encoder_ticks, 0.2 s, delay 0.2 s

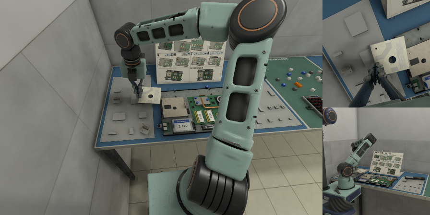R joints 29 48 78 103 -50 72 72, 466 192 918, 1 0 -100, -15 -99 0, 0. Torso joints 269. Base. Head -6 52. Camera -5 127 1398, 61 -6 -79, -10 -99 0
2376,2595,2940,3217,1476,2872,2864,0,269,0,0,2048,1980,2640

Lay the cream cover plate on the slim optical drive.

2606,2561,3060,3380,1495,2852,2768,0,270,0,0,2048,1981,2640
